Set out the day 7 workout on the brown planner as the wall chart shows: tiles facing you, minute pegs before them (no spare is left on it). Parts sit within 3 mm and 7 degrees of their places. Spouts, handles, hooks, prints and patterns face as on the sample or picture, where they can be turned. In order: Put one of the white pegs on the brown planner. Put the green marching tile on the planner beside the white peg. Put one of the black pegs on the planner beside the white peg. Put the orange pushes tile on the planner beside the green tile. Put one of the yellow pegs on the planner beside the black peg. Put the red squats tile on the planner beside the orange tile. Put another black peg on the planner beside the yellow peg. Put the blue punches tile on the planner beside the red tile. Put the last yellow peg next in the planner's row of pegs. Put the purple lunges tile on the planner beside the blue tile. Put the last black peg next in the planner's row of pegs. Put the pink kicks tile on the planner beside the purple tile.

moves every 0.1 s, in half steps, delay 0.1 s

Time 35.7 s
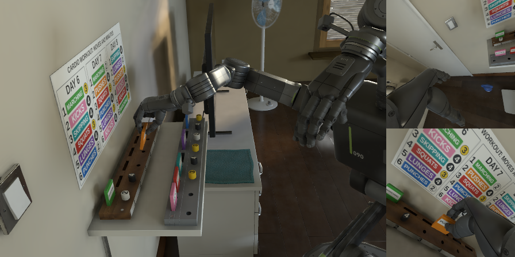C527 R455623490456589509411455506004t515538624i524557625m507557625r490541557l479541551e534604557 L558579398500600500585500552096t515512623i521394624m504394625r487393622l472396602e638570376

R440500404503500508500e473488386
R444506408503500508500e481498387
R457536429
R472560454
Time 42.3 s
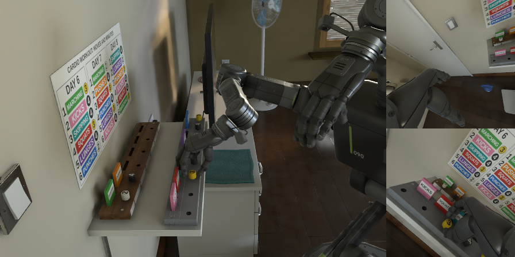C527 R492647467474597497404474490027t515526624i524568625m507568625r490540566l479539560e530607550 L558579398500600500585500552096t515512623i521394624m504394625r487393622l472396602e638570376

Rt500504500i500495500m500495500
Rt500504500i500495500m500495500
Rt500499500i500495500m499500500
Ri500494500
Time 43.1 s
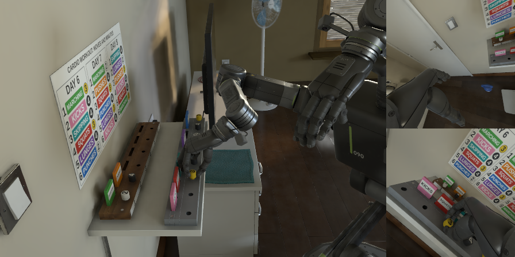C527 R492647467474597497404474490015t515531624i524560626m506562625r490540565l479539559e530607550 L558579398500600500585500552096t515512623i521394624m504394625r487393622l472396602e638570376

R499416501t501514496m500493497r500500497l501501498
R479418510502500507500i498493498m500492497r500500497l501500498
R455434524503500514500t500515495l500500498
R430464538505500515500r500500497l500500498
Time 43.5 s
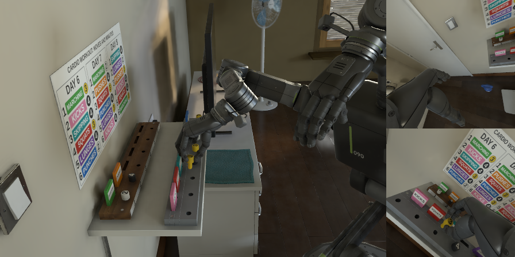C527 R491632467473596497404473490014t516532624i524560625m506562625r490540561l479540556e531602550 L558579398500600500585500552096t515512623i521394624m504394625r487393622l472396602e638570376

R412490549503500514500e506516531
R404504552502500513500r500501497l500501498e508518535
R402506553503498514500t501517494i499492497m500491496l500501498
R404506552503498514500t501519494i499491497m500490496
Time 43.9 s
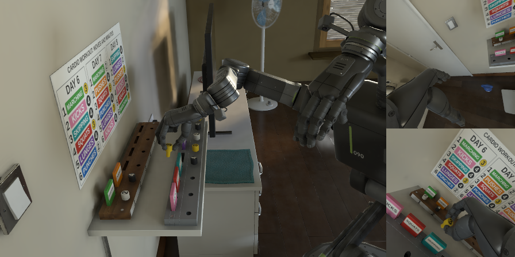C527 R474629476464593500407464489014t515532624i523560625m506562625r490540558l479540553e533604556 L558579398500600500585500552096t515512623i521394624m504394625r487393622l472396602e638570376

R405512550502500516500t501520492i499490496m499489495r499501499l500501499
R422532541502500513500t501520493l500501499
R443554531502500510500i498491497r499501499
R471560516r500501499
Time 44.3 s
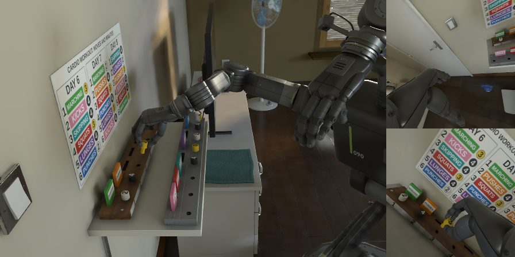C527 R455632486456590501411457488013t515533624i524559625m506562625r490541557l478541552e533609560 L558579398500600500585500552096t515512623i521394624m504394625r487393622l472396602e638570376

R489550506
R501526499
hold
hold
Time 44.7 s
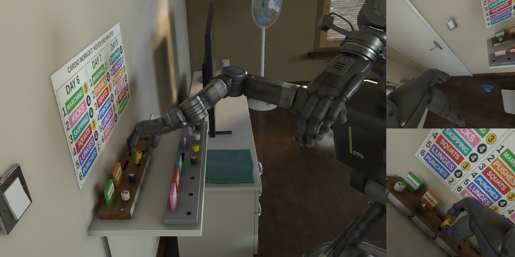C527 R450642489454589502412455488013t515533624i524560625m505562625r490542556l478542551e533613561 L558579398500600500585500552096t515512623i521394624m504394625r487393622l472396602e638570376

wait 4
R504496498
hold
R503496497
hold
hold
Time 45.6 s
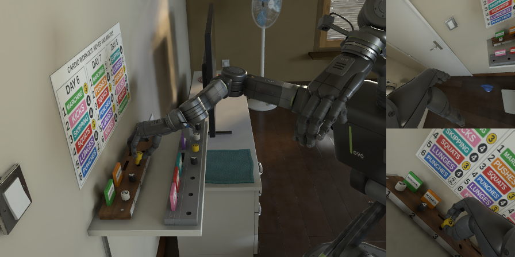C527 R451642488454589502412455488013t515533624i524560625m505562625r490542556l478542551e533613561 L558579398500600500585500552096t515512623i521394624m504394625r487393622l472396602e638570376

hold
R504502498507496501500
R506506497513492501500
R506508497510492501500
R504506498
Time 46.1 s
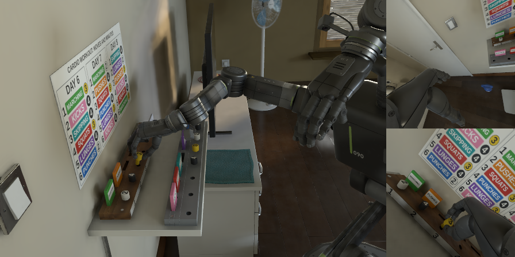C527 R451643488454589504412455484013t515533624i524560625m505562625r490542556l478542551e533613561 L558579398500600500585500552096t515512623i521394624m504394625r487393622l472396602e638570376

R506504500
R507500498
R508498500
R507498501500500497500
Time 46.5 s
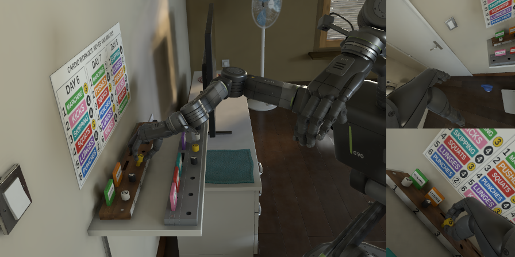C527 R451645488454588505413455481013t515533624i524560625m505562625r490542556l478542551e533614561 L558579398500600500585500552096t515512623i521394624m504394625r487393622l472396602e638570376

R500498500500500486500
R492498500498500476500t500520493r500501500
R487502499498500470500
R487504499498500470500
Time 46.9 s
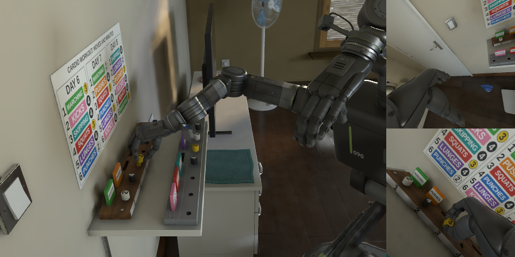C527 R451645488461592504409462482013t515533624i524560625m505562625r490542556l478542551e532613560 L558579398500600500585500552096t515512623i521394624m504394625r487393622l472396602e638570376

R493502499500500480500
hold
hold
hold
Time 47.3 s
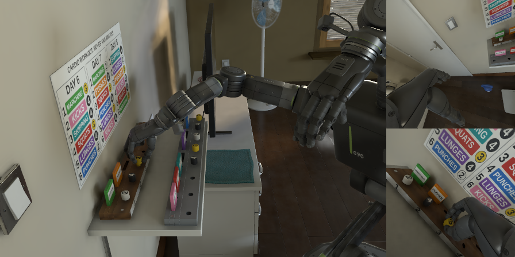C527 R450646488475597503405476482013t515533624i524559625m505562625r490543556l478542551e531611556 L558579398500600500585500552096t515512623i521394624m504394625r487393622l472396602e638570376

R499504501498496493500
R494510500498494484500t500515495i499494498m500492497
Rt500505498i500498499m500497499
R500500497500498494500t500499500i500501500m500501500
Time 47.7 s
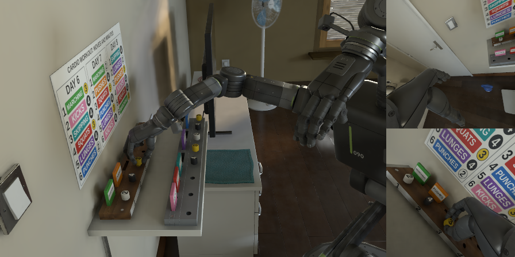C527 R449648488479598502404480480013t515532624i524559625m505562625r490543556l478542551e531612555 L558579398500600500585500552096t515512623i521394624m504394625r487393622l472396602e638570376

R503498500t500499500i500502500
Rt500499500i500502500m500502500
Rt500498500i500502500m500502500
Rt500495500i500506500m500505500r500499501l500499501
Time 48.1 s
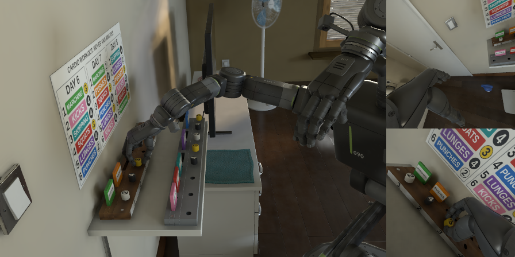C527 R449648488482598502404483479017t515530624i524561625m505564625r490543556l478542551e530612555 L558579398500600500585500552096t515512623i521394624m504394625r487393622l472396602e638570376

Rm501505500r500498504l500500503
Rm501503500l500499504
Rt500499500m501500500r500499507l501497504
R503492500l501498505
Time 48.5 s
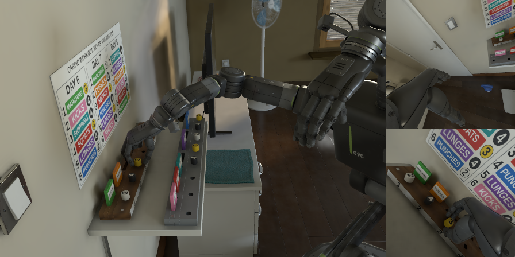C527 R449648488482598502404483479027t515526624i524567625m506569625r490541559l478541554e530612555 L558579398500600500585500552096t515512623i521394624m504394625r487393622l472396602e638570376

R503478500r500500504
R503458500r500500502e501480493
R506432497500502503500r500500502l500500502
R513418490500504503500t500501500
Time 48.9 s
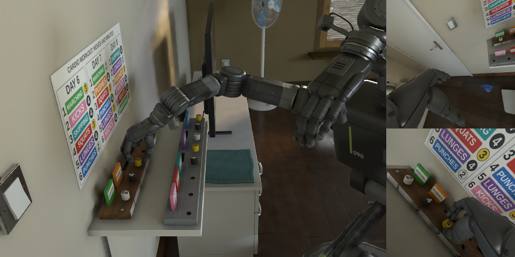C527 R449645488482598502404483479027t515526624i524567625m506568625r490541565l479539558e531610554 L558579398500600500585500552096t515512623i521394624m504394625r487393622l472396602e638570376

R537432467497510509500
R564462445495518511500
R579486429495520511500
R583494422495518511500
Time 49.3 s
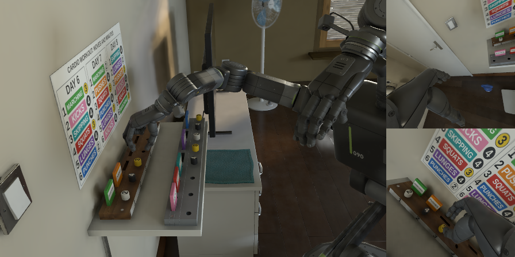C527 R455633483477597502404478486026t515526624i524567625m506568625r490541566l479539560e531605552 L558579398500600500585500552096t515512623i521394624m504394625r487393622l472396602e638570376

R583498422496516510500
R583500425496516510500e495474445
R580502428496518510500e494476436
R574510435496516510500
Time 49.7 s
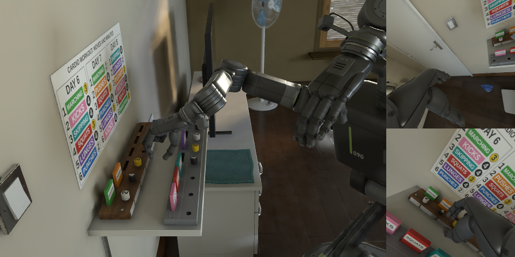C527 R470632467470595501405470499026t515527624i524567625m506568625r490541566l479539560e530601544 L558579398500600500585500552096t515512623i521394624m504394625r487393622l472396602e638570376

R551524455497510506500
R528530477
R510524496
hold
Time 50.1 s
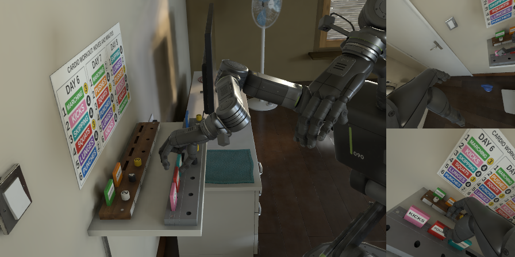C527 R481636457465594502406465507026t515527624i524567625m506568625r490541566l479539560e529600534 L558579398500600500585500552096t515512623i521394624m504394625r487393622l472396602e638570376

hold
hold
hold
hold
hold
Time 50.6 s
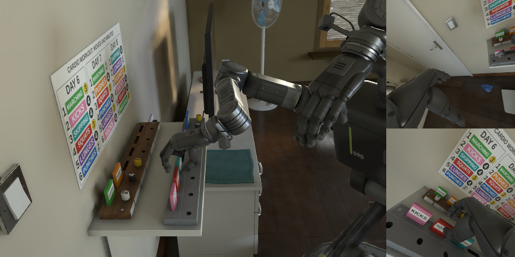C527 R481638457466594502406466507026t515527624i524567625m506568625r490541566l479539560e528600534 L558579398500600500585500552096t515512623i521394624m504394625r487393622l472396602e638570376

R501498501
hold
R501498501
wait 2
R501510501
R501522501500502500500t500502500i500498500m500498500
R501526501t500504500i500496500m500496500
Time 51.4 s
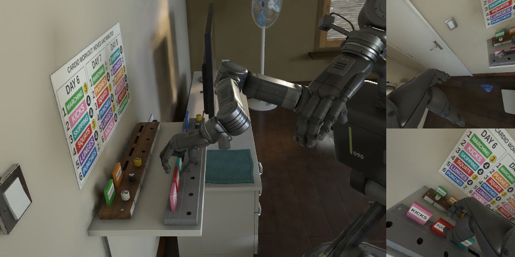C527 R481639458466594502406466507026t515527624i524567625m506568625r490541566l479539560e528601535 L558579398500600500585500552096t515512623i521394624m504394625r487393622l472396602e638570376

R501516499t500504500m500496500
Rt500504500i500496500m500496500
R503500500t500504500i500496500m500496500
Rt500504500i500496500m500496500
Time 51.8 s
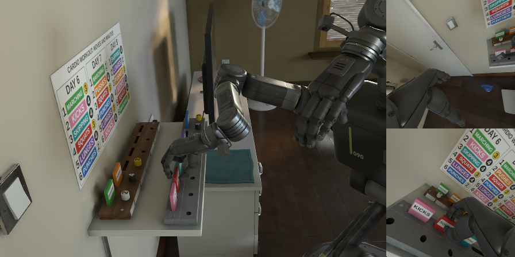C527 R481643458466594502406466507017t515531624i524563625m506563625r490541566l479539560e528602534 L558579398500600500585500552096t515512623i521394624m504394625r487393622l472396602e638570376

Rt500504500i500496500m500495500
Rt500504500i500496500m500495500
R501494501t500504500i500496500m500495500
R501478501t500499500i499495500m500499500
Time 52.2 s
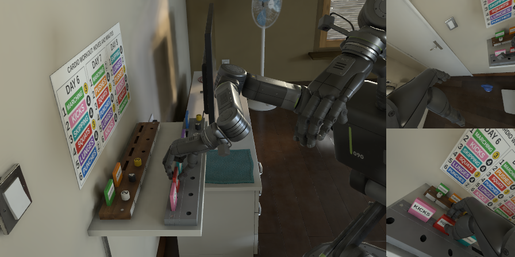C527 R481643458466594502406466507008t515535625i524558625m506558625r490541566l479539560e528602534 L558579398500600500585500552096t515512623i521394624m504394625r487393622l472396602e638570376

R501456501t500502500i499499500
R501426501t501510497i499497499m500496498r500500499l500500499
R496412504501500501500t502520493i499495497m499492496r500500497l501500497
R474420522503500506500t502523491i498491496m499490495
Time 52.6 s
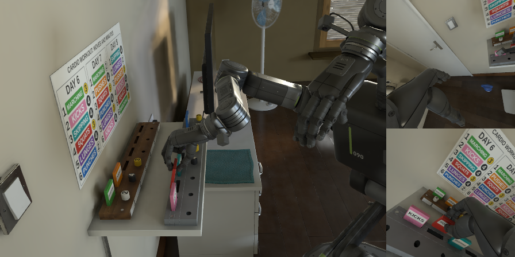C527 R480633458466594502406466507006t515536625i524557625m507557625r490541566l478539559e529599534 L558579398500600500585500552096t515512623i521394624m504394625r487393622l472396602e638570376

R446440545506502511500t502520492r500500497
R422468564506502514500i498490496m500490495r500500497l501501497
R414488570505502513500
R410498574504502510500r500500497
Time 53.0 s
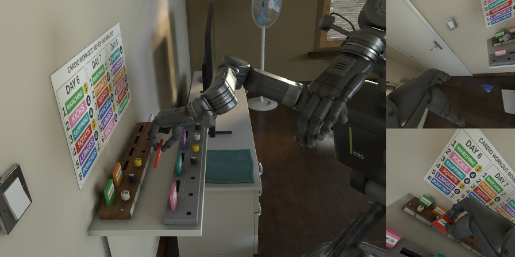C527 R469623467460591506409459507004t515538624i523557625m507556625r490541562l479539556e530597538 L558579398500600500585500552096t515512623i521394624m504394625r487393622l472396602e638570376

R411498573504502510500r500500497l500500498
R412500571506502511500e502516530
R417506567505500513500t501520492r500501497l500500498e500514523
R435532554504500510500
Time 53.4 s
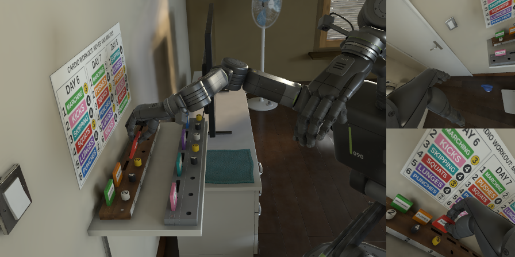C527 R450624482454588510412454506004t516538624i524556625m507556625r491541559l479540553e531600546 L558579398500600500585500552096t515512623i521394624m504394625r487393622l472396602e638570376

R458558535
R482566516r499501499l500501499
R496552504
R503528500
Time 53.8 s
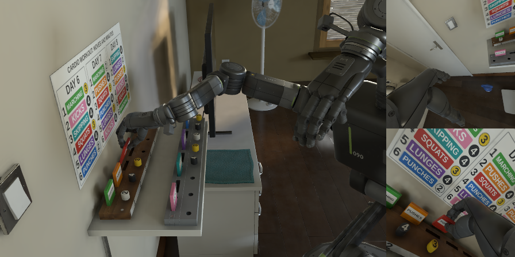C527 R442634489452587511413451506004t515538624i524556625m507556625r490542557l479540552e530605549 L558579398500600500585500552096t515512623i521394624m504394625r487393622l472396602e638570376

Rr500501499l500501499
hold
hold
hold
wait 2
